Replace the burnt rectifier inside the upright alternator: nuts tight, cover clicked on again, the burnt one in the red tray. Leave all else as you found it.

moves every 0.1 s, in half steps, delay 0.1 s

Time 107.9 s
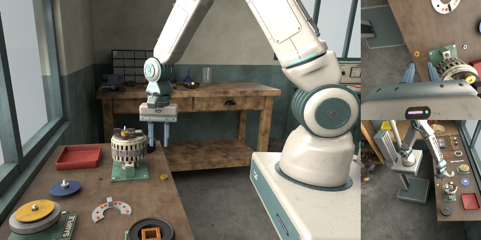C516 R484571437500600501403500526033e532449398

R458444513499622498500
R451450516499622498500
R446458519500622500500
R439466521500622500500
R436478523500622500500
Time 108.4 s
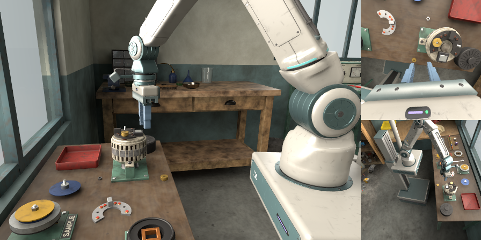C516 R473560441500600500468500595033e527451391

R433492522500620500500
R438504522500612500500
R452514518500594500500
R469518511500568500500
R486512504501534502500
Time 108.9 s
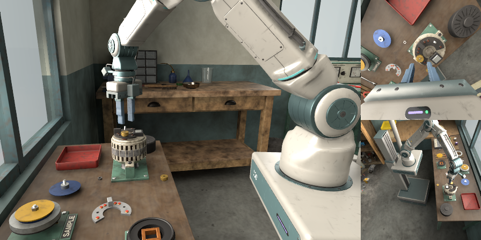C516 R458559446501600500559499581033e512463386

R497504502501510502500
hold
hold
R500520500
R500540500
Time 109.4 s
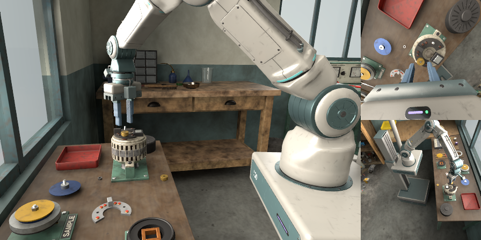C516 R457561447500600501566500575033e510466385

R500546500
R500536500
R502518499498500501500
hold
R500500500
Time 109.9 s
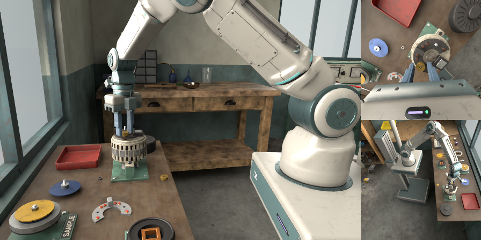C516 R457569447500600500566500575033e507469386

hold
R500500500500498500467
R500500500500484500500
R503500501500464500500
R503500501502426499500
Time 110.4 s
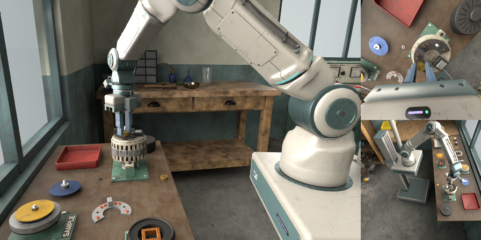C516 R457569446500600500557500582022e508468388

R503500501502394499500
R503500501500378500500
R503500501500376500500
R503500501500374500500e524480544
R503502501500374500500
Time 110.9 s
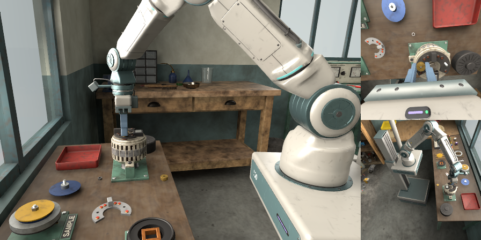C516 R457569446500600500459500591022e513463396

R502502503501374502500
R502502503501374502500
R502502503500374500500
R502502503500374500500
R502502503501374502500
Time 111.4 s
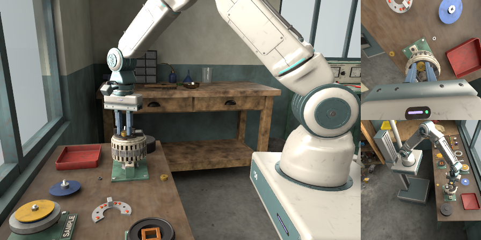C516 R457569446500600500400500502022e518461405

R502502503501374502500
R501502504501374502500
R499502503501374502500
R499502503501374502500
R499502503501374502500
